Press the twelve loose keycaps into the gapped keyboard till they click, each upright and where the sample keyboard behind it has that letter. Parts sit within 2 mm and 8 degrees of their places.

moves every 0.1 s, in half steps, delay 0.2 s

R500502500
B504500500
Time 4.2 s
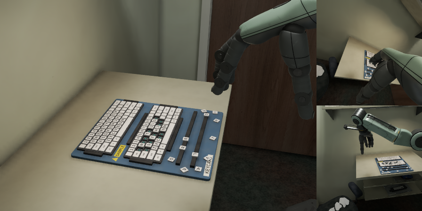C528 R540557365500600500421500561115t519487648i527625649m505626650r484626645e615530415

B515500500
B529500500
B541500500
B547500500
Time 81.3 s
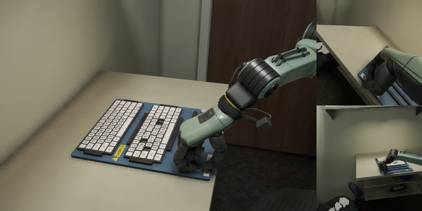C528 R525631412500600500400500496002t522540629i524569631m508552590r487549580e617572478

Rt501505497i501496497m500499496r500500496
Rt501506497i501495497
Rt501507497i501494497m500500496r500500496
R500496500i501494498m500500496r500500497
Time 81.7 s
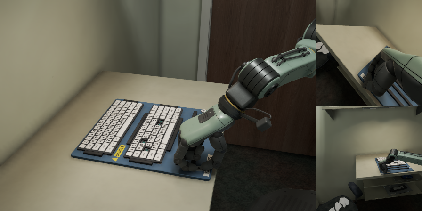C528 R526631412500600500400500496002t522539629i525569630m508552587r487549577e617572478

R500490500m500500496r500500497
R500484500m500500496r500500497
R498482501499496498500i501494497m500500496r500501497
R488480508500486500500
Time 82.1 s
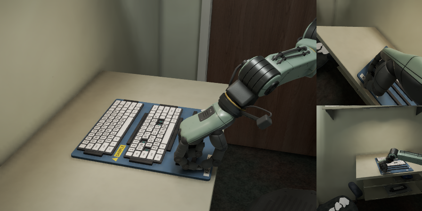C528 R526629412500600500400500496002t522540629i525569631m508552582r487549573e617572478

R475484515500474500500m500500497r500501497
R466492520500462500500
R460500524500454500500m500501498r500501497
R458502525500452500500
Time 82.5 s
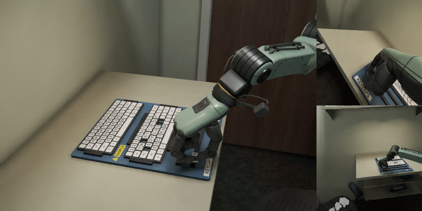C528 R522625414501600500402501481002t522540629i525569631m508552578r487550570e616572479

R458502525498452501500
R460502524498452501500m500501499r500501500
R460502526500450500500
R458500525500450500500
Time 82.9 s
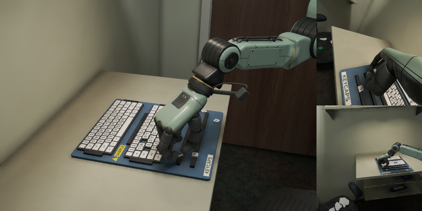C528 R513625419501600500415501447002t522540629i525569631m508553577r487551567e610571483

R458502525500450500500
R458504525498450501500
R460504524498454501500
R463506523500456500500
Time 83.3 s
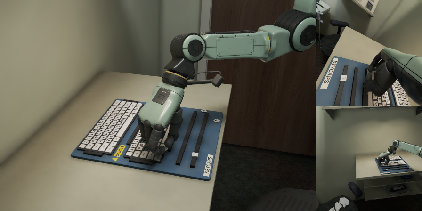C528 R503625424500600500441500419003t522540629i525569631m508554576r487552568e598567484

R466510520500460500500
R473516515500470500500
R484518510501482502500
R494510506501492502500
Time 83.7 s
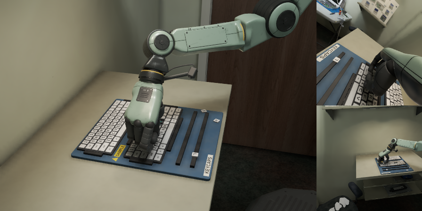C528 R496627429500600500469500405003t522540629i525569631m508554576r487552568e582557484

R501504502500498500500
hold
hold
hold
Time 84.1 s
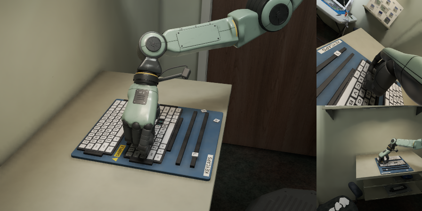C528 R494628430500600500475500403003t522540629i525569631m508554576r487552568e577553484

R497504499
R496506501
R498504501
R500504500t501505498i501495497
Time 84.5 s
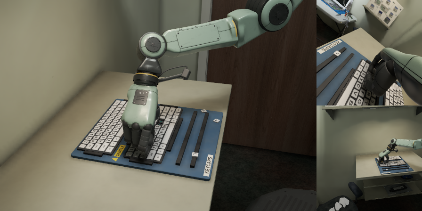C528 R494629430500600500475500403003t522540629i525569631m508554576r487552568e577552484

Rt500502499i500498499
Rt500499500i500501500
hold
Rt500499500i500502500
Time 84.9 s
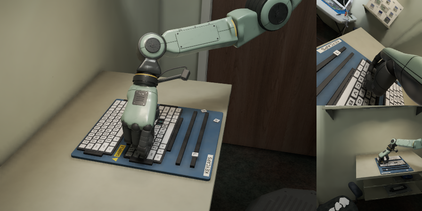C528 R494629430500600500475500403003t522539629i525569631m508554576r487552568e577552484

Rt500497500i499505500m500499504r500499503
Rt500499500m500498508r500497507
Rt500501500m500498509r500497508
Rm500500507r500498507
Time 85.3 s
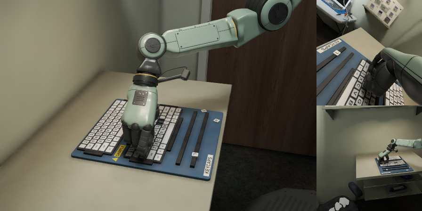C528 R494629430500600500475500403006t522537629i524573631m508552580r487550571e577552484

Rm500501505r500500504
hold
hold
R500496500
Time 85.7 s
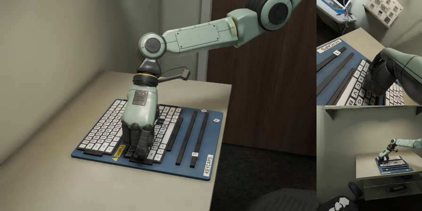C528 R494629430500600500475500403005t522539629i524574631m508552587r487548578e577552484

R502490499t500498500i500502499
R520484496t500497500i500503499r500500501
R539480491m500500501
R565488487500498500500r500500501
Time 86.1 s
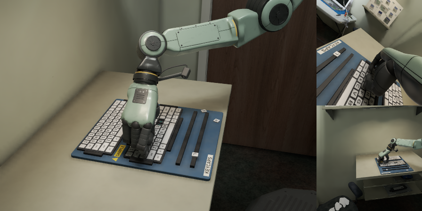C528 R494627430500600500475500403006t522538629i524575631m508553588r487549578e577553484

R583498483r500500501
R590504478500496500500
R586504480
R569504485
